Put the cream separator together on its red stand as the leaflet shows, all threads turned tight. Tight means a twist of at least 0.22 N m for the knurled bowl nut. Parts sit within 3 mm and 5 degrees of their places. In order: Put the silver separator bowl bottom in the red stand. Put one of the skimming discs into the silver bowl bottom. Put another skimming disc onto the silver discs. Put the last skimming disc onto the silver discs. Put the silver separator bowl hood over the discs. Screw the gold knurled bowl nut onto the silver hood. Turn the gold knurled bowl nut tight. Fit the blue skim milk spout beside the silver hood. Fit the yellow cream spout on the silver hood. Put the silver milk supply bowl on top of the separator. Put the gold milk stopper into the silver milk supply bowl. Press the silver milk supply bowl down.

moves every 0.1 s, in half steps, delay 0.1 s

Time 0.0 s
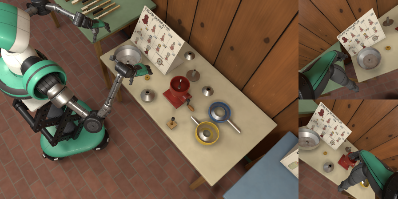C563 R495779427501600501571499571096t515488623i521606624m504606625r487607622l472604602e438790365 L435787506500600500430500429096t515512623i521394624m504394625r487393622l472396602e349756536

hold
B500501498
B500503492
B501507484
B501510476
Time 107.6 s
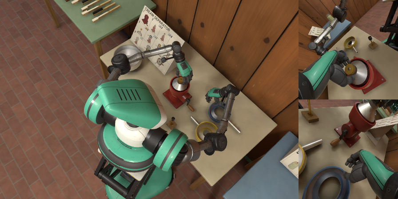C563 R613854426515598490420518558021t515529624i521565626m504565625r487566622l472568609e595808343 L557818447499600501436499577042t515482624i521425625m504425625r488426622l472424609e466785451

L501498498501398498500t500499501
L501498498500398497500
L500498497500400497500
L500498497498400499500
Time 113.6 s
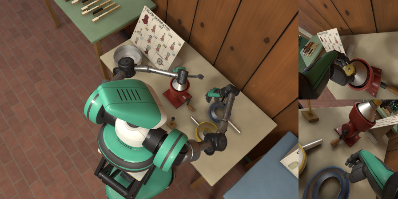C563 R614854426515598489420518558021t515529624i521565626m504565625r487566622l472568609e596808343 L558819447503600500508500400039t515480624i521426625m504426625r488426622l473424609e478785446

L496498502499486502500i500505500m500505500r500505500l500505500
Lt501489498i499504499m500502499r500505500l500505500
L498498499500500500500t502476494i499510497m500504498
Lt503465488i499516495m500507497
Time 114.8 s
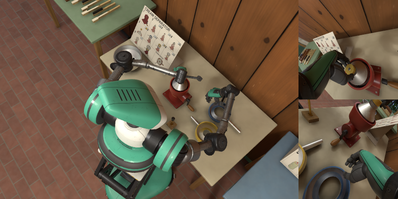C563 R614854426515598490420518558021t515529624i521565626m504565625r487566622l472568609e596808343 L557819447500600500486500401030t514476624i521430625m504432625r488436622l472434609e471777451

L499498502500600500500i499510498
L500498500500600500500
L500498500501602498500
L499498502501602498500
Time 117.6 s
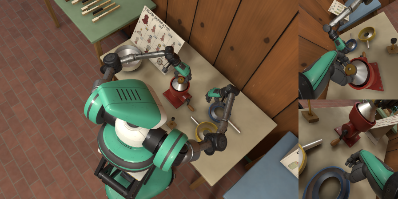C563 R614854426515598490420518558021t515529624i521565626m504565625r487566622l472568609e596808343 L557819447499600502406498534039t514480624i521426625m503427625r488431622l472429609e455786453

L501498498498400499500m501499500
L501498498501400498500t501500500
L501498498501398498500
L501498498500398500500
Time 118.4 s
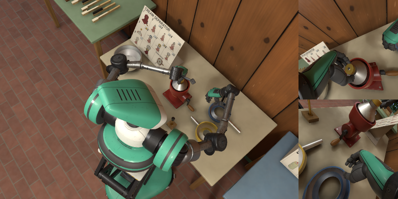C563 R614854426515598490420518558021t515529624i521565626m504565625r487566622l472568609e596807343 L557819446499600499461498408040t515480624i521426625m504426625r488426622l472423609e468786450

L500500497499410502500t500496500i500503500m500503500r500504500l500504500
L498500499502442501500t500491500i500509500m500509500r500510500l500510500
L496496502502474501500t500499500i500501500m499500500r500504500l500504500
L497498498499492502500t501491498i500504499m500501499r500502500l500502500
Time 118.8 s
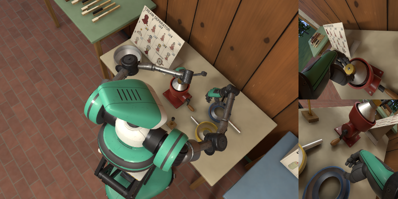C563 R614854426515598490420518558021t515529624i521565626m504565625r487566622l472568609e596807343 L558819447501600499522499402034t515477624i521428626m504429625r488430622l472428609e482779446

Lt502479494i499511497m500504498
Lt503469489i499518495m500508498
hold
L500498500500502500500t502470489i499520494m501510497r500502500l500502500
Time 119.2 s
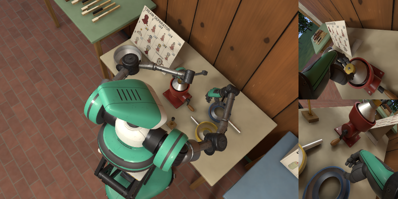C563 R614854426515598490420518558021t515529624i521565626m504565625r487566622l472568609e596808343 L558819446500600498525498403031t516474624i521428625m504429625r488432622l472430609e483777445

L500498500503506500500i499521494
L498498499503522500500r500502500
L499498502500556500500
L499498502500586500500
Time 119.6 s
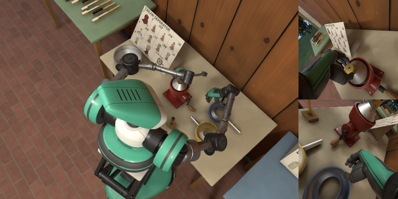C563 R614854426515598490420518558021t515529624i521565626m504565625r487566622l472568609e595808343 L558819446500600500518500402030t515473624i522428625m504429625r488434622l472432609e481777446

L499498502501598498500
L500498500501600498500
L500498500500600500500
L502498501500602500500
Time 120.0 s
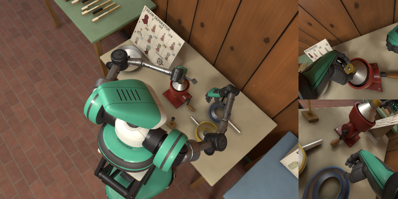C563 R613854426515598490420518558021t515529624i521565626m504565625r487566622l472568609e595808343 L557819446499600500452500412029t514473624i522429625m504429625r488434622l472432609e465777453

L502498501498602499500
L501498498498600499500
L503498500498600499500t505470489i498519495
L503498500498600499500
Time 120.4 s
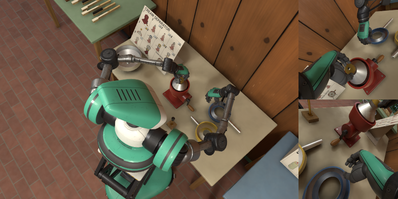C563 R613854426515598490420518558021t515529624i521565626m504565625r487566622l472568609e596808343 L557819446498600500405498469029t514474624i522429625m504429625r488434622l472432609e452779455

L503498500501600498500
L502498497501600498500
L502500497498600499500
L501500496497600500500
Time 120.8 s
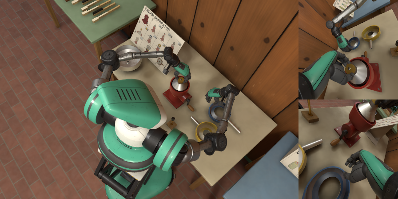C563 R613854426515598490420518558021t515529624i521565626m504565625r487566622l472568609e596808343 L557819447499600501409498541030t516474624i521429625m504430625r488434622l472432609e455782454

L501500496499602502500
L500500493502602501500
L499500494502602501500
L499498494499588502500t502479494i500513497m500506499
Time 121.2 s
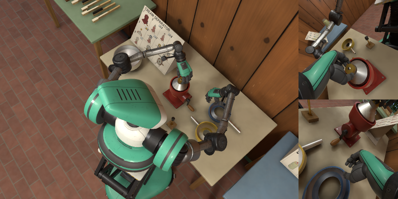C563 R614854426515598489420518558021t515529624i521565626m504565625r487566622l472568609e596808343 L557819447501600501461499592030t516474624i521429625m504430625r488434622l472432609e472782450

L497498493499550502500t500495499i500503500m500501500
L496500495t499500500i500499500m500499500r500499500l500499500
L494500498500500503500t499500500i500498500m500497500r500498500l500498500
L496500499500484503500t499500500i500497500m500497500r500497500l500497500
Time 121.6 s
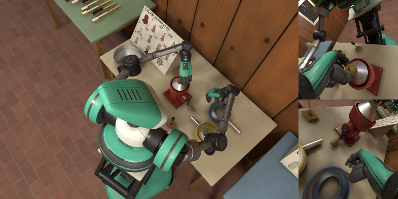C563 R614854426515598489420518558021t515529624i521565626m504565625r487566622l472568609e596808343 L557819447502600500501500600033t517477624i521429626m504430625r488434622l472432609e484779444

L498500499502448501500t500501499i500497500m500497500r500497500l500497500
L500500500500414500500t500502499i500497500m500497500r500496500l500496500
L497498500498400499500i500499500m500499500
L497498500500398500500m500501500
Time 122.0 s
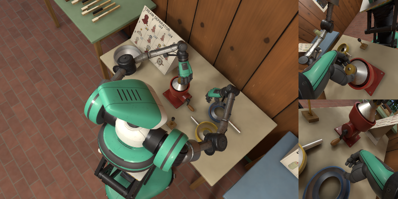C563 R614854426514598490420518558021t515529624i521565626m504565625r487566622l472568609e596808343 L557819447500600501466499594038t516479624i521425626m504426625r488430622l472428609e474783449

L498498499500398500500t500502500m500501500r500496500l500496500
L498500499501398498500l500497500
L500500500500398497500t499501501m500499500
L498498499500398497500
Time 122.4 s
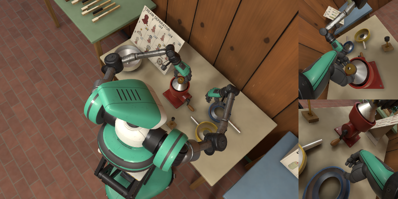C563 R614854426515598490420518558021t515529624i521565626m504565625r487566622l472568609e595808343 L557819447499600502411498545040t516481624i521425626m504426625r487426622l472424609e456786453

L500498497500398497500
L501498498501400498500i500501500
L502498501500400500500
L502498501500398500500
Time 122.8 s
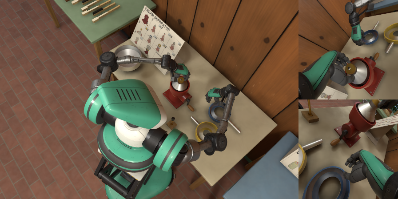C563 R613854426515598490420518558021t515529624i521565626m504565625r487566622l472568609e596808343 L557819447499600501404499471041t515481625i521425626m504426625r487425622l472423609e452784454

L500500500500398500500
L500500500500398500500
L500500500500398500500
L500500497502398501500
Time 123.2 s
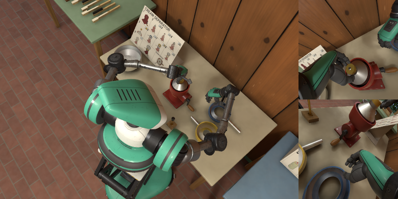C563 R614854426515598490420518558021t515529624i521565626m504565625r487566622l472568609e596808343 L557819447500600499450499413040t515481625i521426626m504426625r488425622l472423609e464785452

L501500496500398503500t500499500i500502500r500501500l500501500
L500500497499420502500t500493500i500507500m500506500r500506500l500507500
L497496500502456501500t500488500i500506500m500511500r500512500l501511500
L496496502502482501500t500497499i500503499m500499500r500506500l501505500
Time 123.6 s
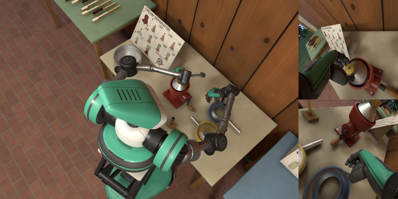C563 R614854426515598490420518558021t515529624i521565626m504565625r487566622l472568609e596808343 L557819447501600499517499401037t515479625i521428626m504427625r488427622l472426609e480781446

Lt501488496i500507497m500498499r500501500
Lt502479493i499512497m501500498
Lt501486496i499507498m500501499
Lt501485496i499509498m500501500
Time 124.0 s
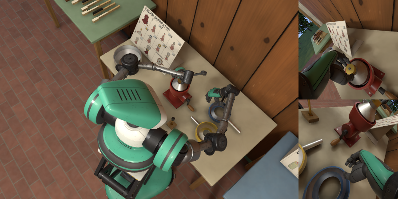C563 R614854426515598490420518558021t515529624i521565626m504565625r487566622l472568609e596808343 L557819447501600500525499403032t515476624i521429625m504430624r487433622l473431609e482778446

L499498502500504500500t502481495i500512497m500501500
L499498502500510503500t502478494i500514497m500503500
L499496502500534503500t502475492i500516496m500503499
L500498503500570500500t502472490i499518495m500504498
